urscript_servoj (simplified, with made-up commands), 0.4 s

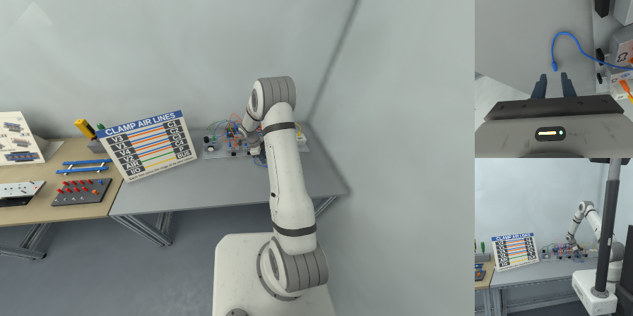R joints -8 46 100 -33 53 -39, 574 -28 68, -15 -46 -87, 95 -31 1, 29. Torso joints 528. Base. Camera 1 147 755, 65 -3 -76, -4 -100 0
servoj([-0.1367, 0.8006, 1.7480, -0.5845, 0.9168, -0.6753])
rq_move(189)
set_torso([0.528])
set_base([0.000, 0.000, 0.0000])

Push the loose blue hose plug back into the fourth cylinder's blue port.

servoj([-0.1779, 0.8371, 1.7657, -0.7106, 0.9168, -0.6318])
set_base([0.000, 0.000, -0.0001])
